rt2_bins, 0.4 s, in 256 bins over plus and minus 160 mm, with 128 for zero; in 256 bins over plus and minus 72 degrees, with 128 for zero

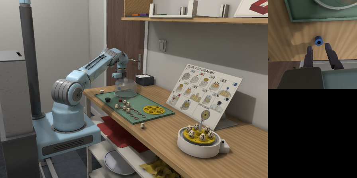R 609 449 50, -1 1 -100, -98 -18 0, 32. Base. Camera -208 -975 514, 53 80 -30, 84 -54 4

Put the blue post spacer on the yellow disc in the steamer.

0 125 130 122 128 128 150 143 128 128 128
